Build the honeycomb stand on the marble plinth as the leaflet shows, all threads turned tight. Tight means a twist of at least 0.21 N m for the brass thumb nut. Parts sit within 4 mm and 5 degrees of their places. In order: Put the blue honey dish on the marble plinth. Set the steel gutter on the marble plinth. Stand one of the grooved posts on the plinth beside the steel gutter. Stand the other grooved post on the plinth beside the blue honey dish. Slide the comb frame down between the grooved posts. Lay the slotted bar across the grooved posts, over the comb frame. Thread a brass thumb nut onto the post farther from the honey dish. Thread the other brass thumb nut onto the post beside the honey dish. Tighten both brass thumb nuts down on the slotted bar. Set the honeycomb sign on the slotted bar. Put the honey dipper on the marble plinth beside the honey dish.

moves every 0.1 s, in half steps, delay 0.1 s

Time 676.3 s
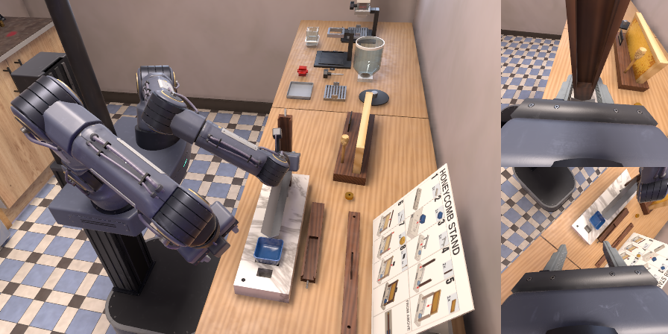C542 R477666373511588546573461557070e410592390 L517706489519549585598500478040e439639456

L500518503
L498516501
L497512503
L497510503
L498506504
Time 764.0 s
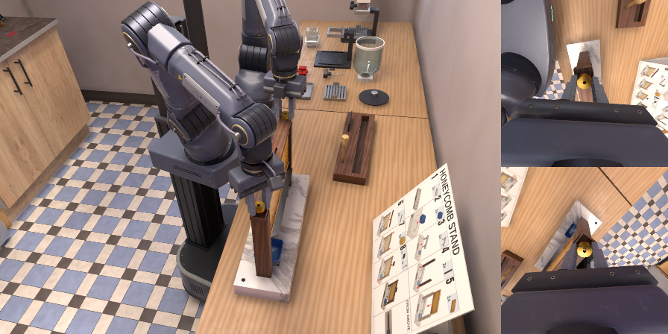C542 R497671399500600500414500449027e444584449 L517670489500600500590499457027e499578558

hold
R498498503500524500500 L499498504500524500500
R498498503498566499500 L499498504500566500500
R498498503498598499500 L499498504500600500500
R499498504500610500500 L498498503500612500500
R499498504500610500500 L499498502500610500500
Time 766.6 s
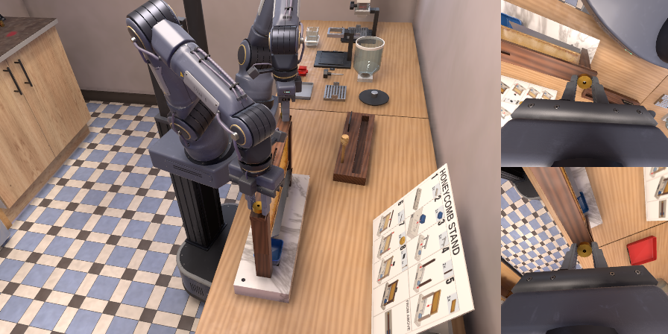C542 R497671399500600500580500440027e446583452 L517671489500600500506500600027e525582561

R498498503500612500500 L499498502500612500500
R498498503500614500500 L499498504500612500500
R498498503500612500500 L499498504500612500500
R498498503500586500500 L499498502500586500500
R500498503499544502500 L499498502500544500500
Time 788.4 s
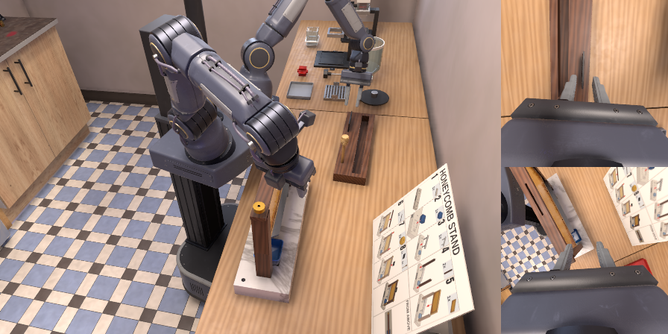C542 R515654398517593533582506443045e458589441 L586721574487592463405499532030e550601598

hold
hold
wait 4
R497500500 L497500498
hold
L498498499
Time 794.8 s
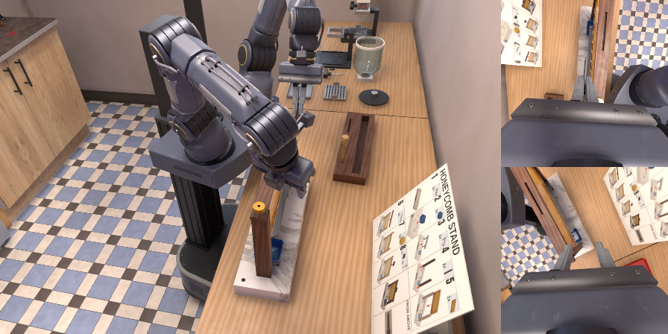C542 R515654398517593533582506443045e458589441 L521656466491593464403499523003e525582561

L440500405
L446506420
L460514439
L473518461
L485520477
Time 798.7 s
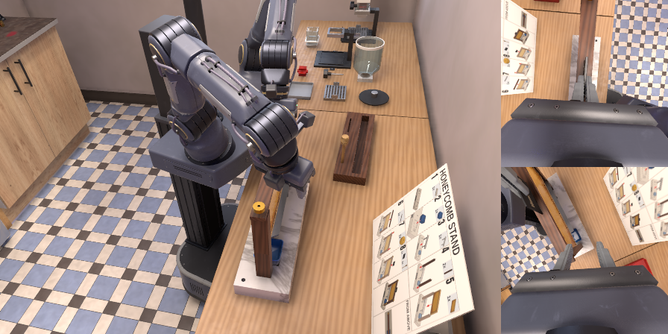C542 R515654398517593533582506443045e458589441 L506665444492589455402502522003e522586544

L502508504509500501500
L500508503510500500500
L499506502508500499500
L497506500508500499500
hold
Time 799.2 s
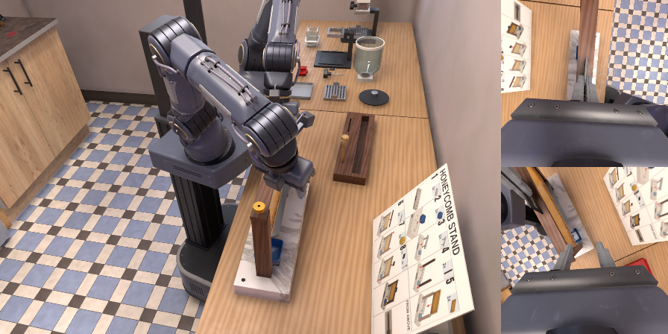C542 R515654398517593533582506443045e458589441 L507667444490591460402499522003e523587541

hold
hold
L499500502500500500519
L499498502
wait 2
L499498504
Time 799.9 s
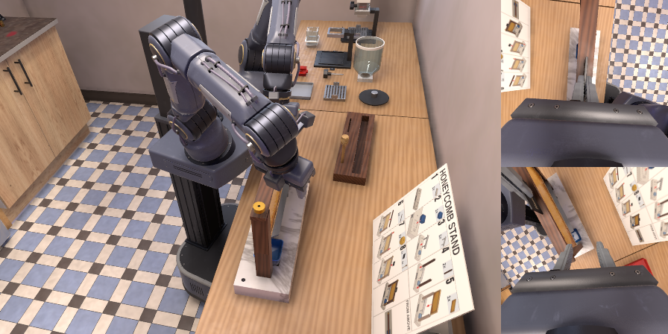C542 R515654398517593533582506443045e458589441 L507667443491592462402499522014e522588539

hold
hold
hold
hold
hold
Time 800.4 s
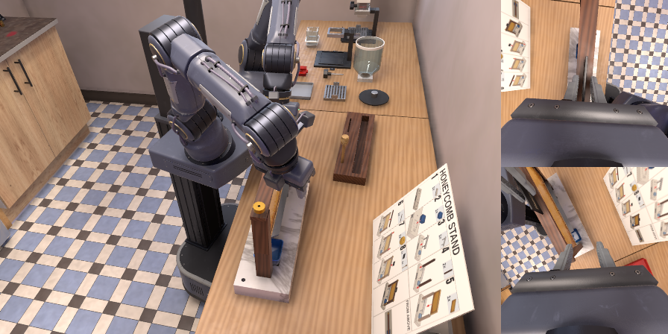C542 R515654398517593533582506443045e458589441 L507667444491592462402499522022e522588540

R499500504500500500505
R506504516 L500490507
R512512531501498498500 L500480510
R522520555502496497500 L501468516
R531530574504494498500 L505458521
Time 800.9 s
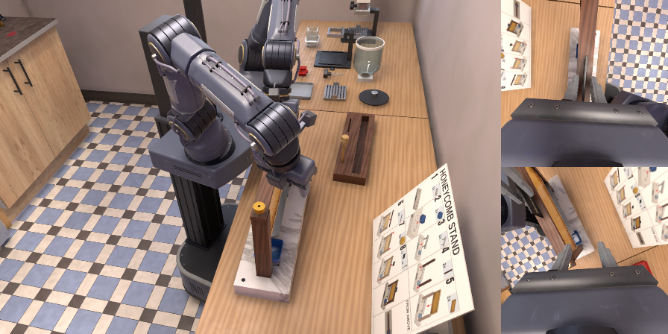C542 R518657403517592535582506444050e458588442 L507663445491592462402499522022e522587542

R539536587504492498500 L512456531
R543540595505492496500 L523462541
R544542597503492495500 L537476556
R544544600503492495500 L551488570
R546542601506492495500 L562498581
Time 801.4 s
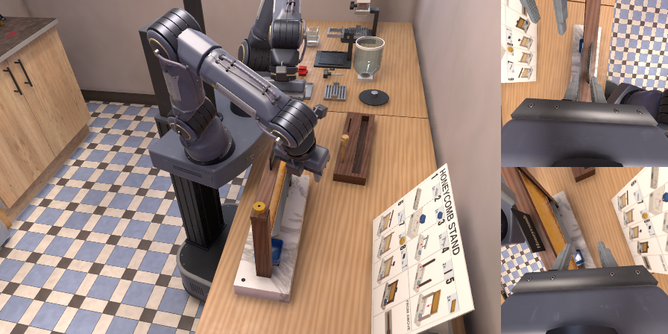C542 R528668426517590539586505450050e458586445 L514656456491592462402499522022e524583555

R546542601506492495500 L568504588
R544542597505494496500 L569506586
R544542597505494496500 L571508587
R544542597506492495500 L569508586
R544542597505492493500 L569508589
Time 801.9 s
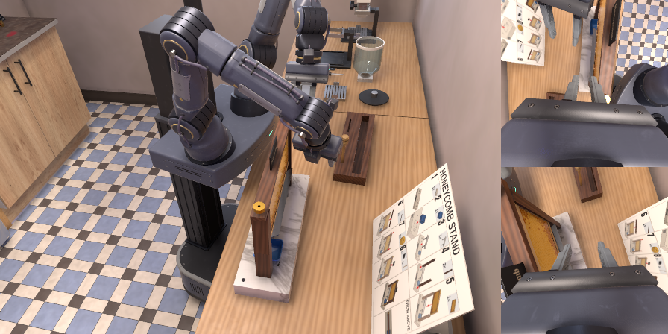C542 R540679451518588545590505456050e466587446 L532658478491592462402499522022e526582575

R544542597503492495500 L569508589
R544542597505492496500 L568508588
R544544597506492495500 L571508587
R542542596506494495500 L571508587
R544542597506492495500 L571508587
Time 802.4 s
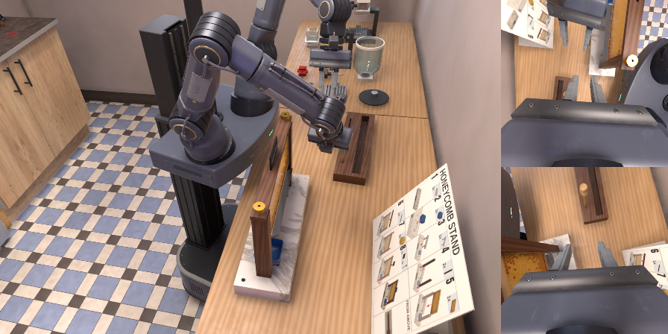C542 R551690474518585550592503462050e477590447 L549660498491592462402499522022e522582586

R544542597505492496500 L571508587
R544544597503492495500 L571508587
R542540593505494493500 L567508585
R537536583505494493500 L569508586
R530530568505494496500 L571508587
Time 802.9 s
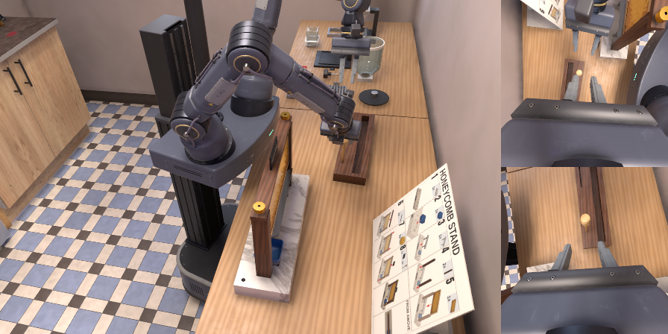C542 R562701498517582554595501468050e495598451 L567662520491592462402499522022e519582593

R519520546 L571508587
R511510525501498498500e519516501 L567508585
R504502512 L567508585
L569508586
R497500500 L570508584
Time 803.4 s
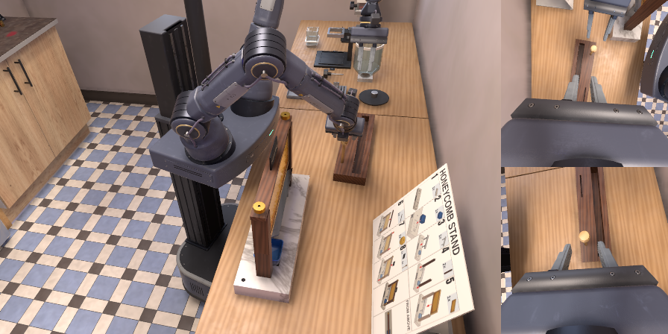C542 R566705507517581556596500471050e503603454 L588664544490592462402499522022e524584594

L569508583
L559508572
L546506560
L531502539
L517500524
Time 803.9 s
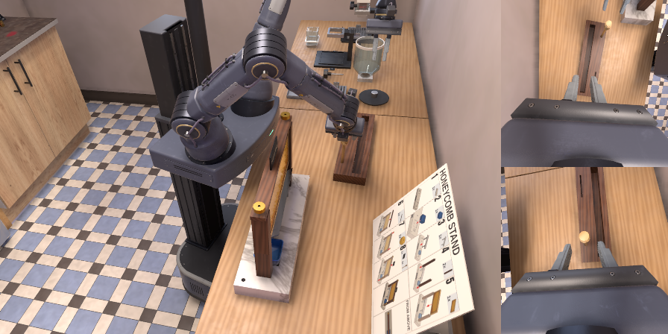C542 R566705507517581556596500471050e503603454 L602666562490592462402499522022e533588594

L506498509
L500498503
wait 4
L497498498
R497498498 L495498497
L495498497
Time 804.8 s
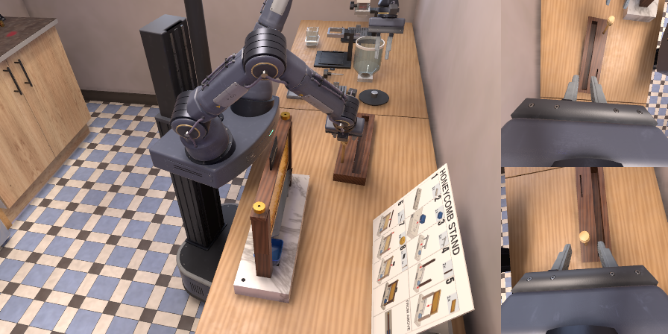C542 R566705507517581556596500471050e503603454 L603666563491592462402499522022e534589594

L495498497
hold
hold
R500508507
R502518514
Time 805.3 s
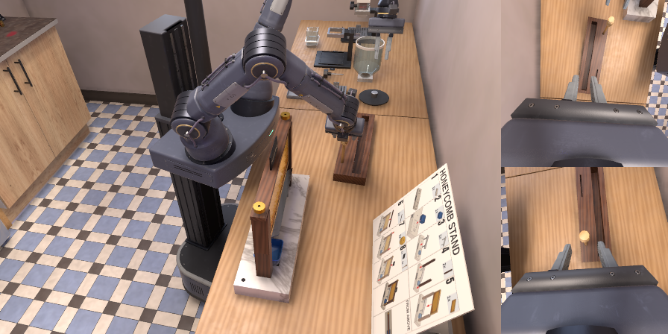C542 R566705507517581556596500471050e503603453 L603666562491592462402499522022e534588594

R505532523
R508538530501500498500
R507540532
R506534526
R503524517
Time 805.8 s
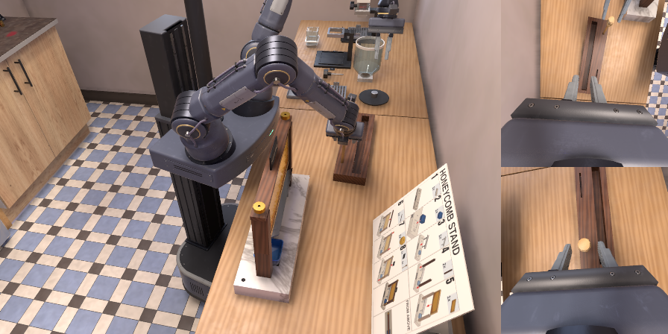C542 R568714514517581556596500471050e510609455 L603666562491592462402499522022e534588594

R502516511
hold
R499502502
hold
R497500500500500500468
hold
R497498498
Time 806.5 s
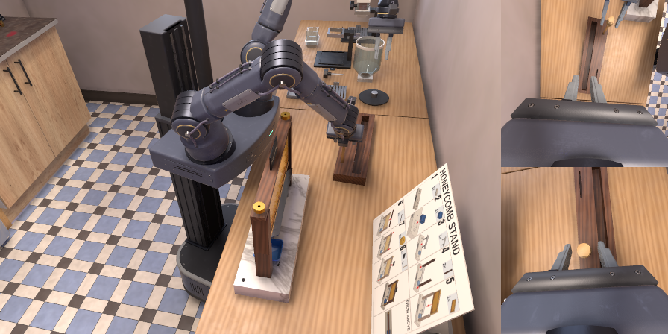C542 R569717516517581556596500471050e513612457 L603666562491592462402499522022e534588594

R497498498
hold
hold
hold
hold
hold
R498498499500500500490
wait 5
R497490500
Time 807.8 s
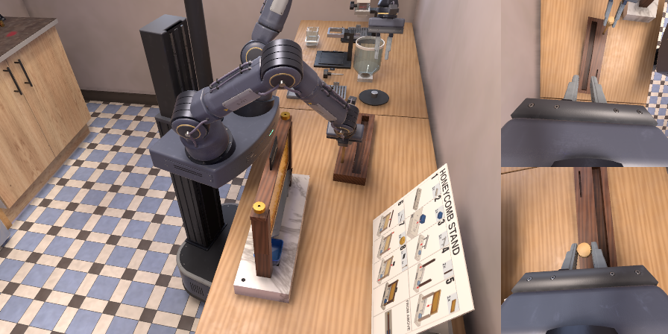C542 R569717516517581556596500471025e513612457 L603666562491592462402499522022e534588594

R497480500
R496464499
R496452499
R487444501
R476440503
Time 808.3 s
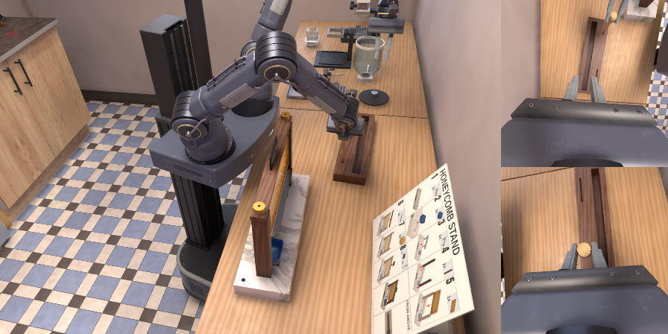C542 R569709516517581556596500471025e510607458 L603666562491592462402499522022e534588594

R453440504
R431442507
R411444511
R406448512
R401448511
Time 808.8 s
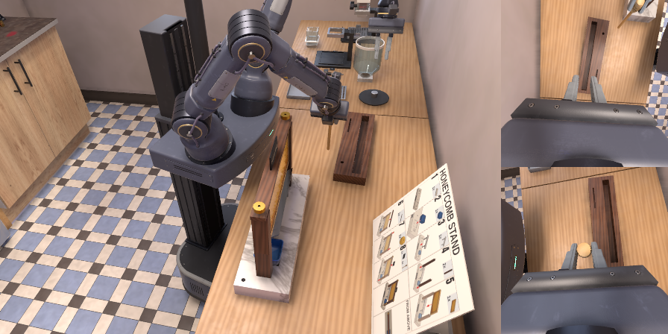C542 R554695518518581556596500471025e495595458 L603666562491592462402499522022e534588594

R399448511
R396448512
R395448513
R395448513
R397448510
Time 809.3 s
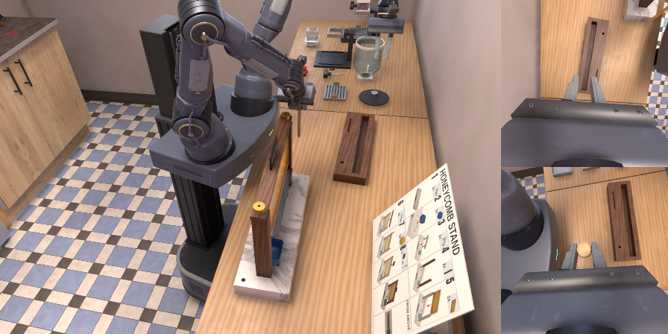C542 R528682521518581556596500471025e470583458 L603666562491592462402499522022e534588594

R402454499
R407460486
R417470461
R429482437
R437492416
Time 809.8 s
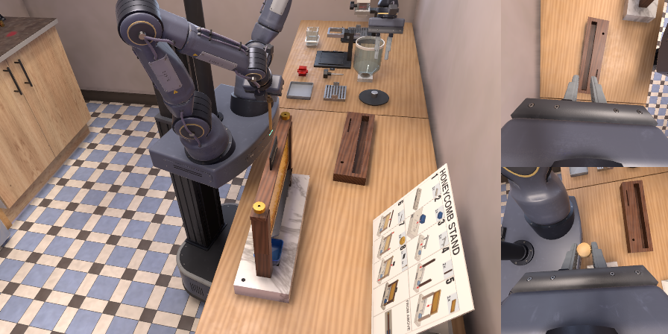C542 R505672517518581556596500471025e437582458 L603666562491592462402499522022e534588594

R442496405500502500500
R444498399500506500500
R447500396499512502500
R448500397499516502500
R448500397497520500500
